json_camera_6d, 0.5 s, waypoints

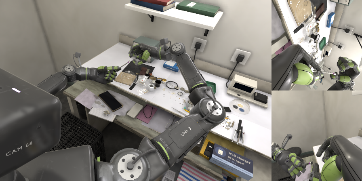R -24 -145 781, -80 54 25, -41 -80 43, 8, tips 17 31 106, 18 64 108, 6 44 74, -10 40 66, -21 39 59. L -88 -105 793, 92 -21 -32, -37 -28 -88, 0, tips 15 -40 125, 16 -55 126, 6 -44 68, -10 -41 61, -22 -40 55. Camera 1544, 7 -74 -67
{"right": {"position": [-0.024, -0.145, 0.781], "rotation": [-0.433, -0.248, -0.867, -0.410, -0.802, 0.434], "gripper": 0.008, "thumb": [0.017, 0.031, 0.106], "index": [0.018, 0.064, 0.108], "middle": [0.006, 0.044, 0.074], "ring": [-0.010, 0.040, 0.066], "little": [-0.021, 0.039, 0.059]}, "left": {"position": [-0.088, -0.105, 0.793], "rotation": [-0.094, -0.936, 0.339, -0.370, -0.283, -0.885], "gripper": 0.000, "thumb": [0.015, -0.040, 0.125], "index": [0.016, -0.055, 0.126], "middle": [0.006, -0.044, 0.068], "ring": [-0.010, -0.041, 0.061], "little": [-0.022, -0.040, 0.055]}}

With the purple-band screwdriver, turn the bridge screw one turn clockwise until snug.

{"right": {"position": [-0.034, -0.134, 0.779], "rotation": [-0.482, -0.224, -0.847, -0.307, -0.862, 0.403], "gripper": 0.005, "thumb": [0.017, 0.032, 0.106], "index": [0.018, 0.062, 0.108], "middle": [0.006, 0.044, 0.074], "ring": [-0.010, 0.040, 0.066], "little": [-0.021, 0.039, 0.060]}, "left": {"position": [-0.088, -0.105, 0.793], "rotation": [-0.094, -0.936, 0.339, -0.370, -0.283, -0.885], "gripper": 0.000, "thumb": [0.016, -0.046, 0.123], "index": [0.017, -0.048, 0.124], "middle": [0.006, -0.044, 0.068], "ring": [-0.010, -0.041, 0.061], "little": [-0.022, -0.040, 0.055]}}
